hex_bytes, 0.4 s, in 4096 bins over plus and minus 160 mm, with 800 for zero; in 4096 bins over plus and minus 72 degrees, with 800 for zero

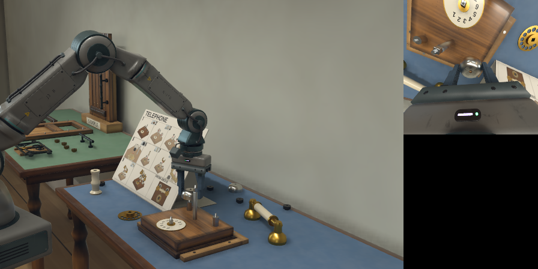R -23 505 1393, -1 100 -1, -90 0 44, 52. Base. Camera 606, 0 23 97, 100 -2 0

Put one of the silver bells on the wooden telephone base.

7FB81A9718008008009D1800800800
